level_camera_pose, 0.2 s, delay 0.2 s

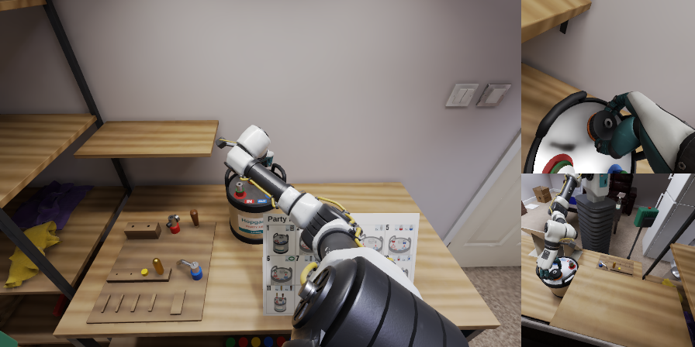R -16 555 698, -1 100 -1, 19 1 98, 52, tips 17 15 124, 24 82 125, 6 82 125, -10 43 56, -22 41 51. Base. Head -56 38. Camera 772, 0 62 79, 100 0 0
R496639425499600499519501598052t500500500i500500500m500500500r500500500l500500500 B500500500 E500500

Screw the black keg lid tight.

R496639425499600500583501556037t499509499i499494500m500495499l500501500
